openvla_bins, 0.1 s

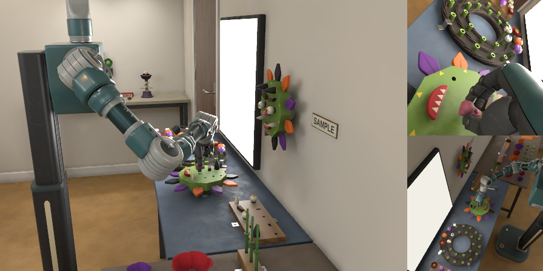R -14 116 1458, 1 96 28, -6 -28 96, 13, tips 15 32 124, 24 61 126, 7 59 125, -10 42 56, -22 42 51. Base. Camera 626, -1 -96 -28

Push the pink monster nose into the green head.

129 129 129 128 128 128 0 128 128 128 128 128 128 128 128 128 128 128 128 128 128 128 128 128 128
